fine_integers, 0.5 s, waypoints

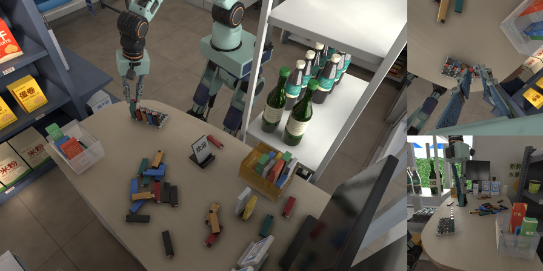R 569 56 193, 14 -13 -98, 91 -37 18, 22. Base. Camera 874 769 866, -43 -47 -77, -74 67 0
56891,5585,19344,24497,16415,646,2232,0,0,0

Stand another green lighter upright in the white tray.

51525,-2251,17731,27933,9068,4606,1441,-4,0,-1
